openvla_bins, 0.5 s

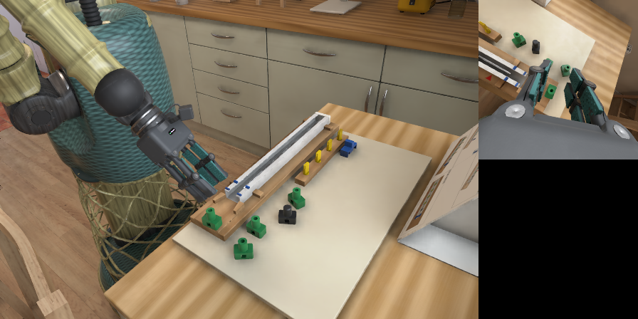R -60 45 682, 67 71 19, -40 57 -72, 37. Base. Camera 587, -8 -80 -59

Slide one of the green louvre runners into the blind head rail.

129 138 136 127 120 122 83 128 128 128
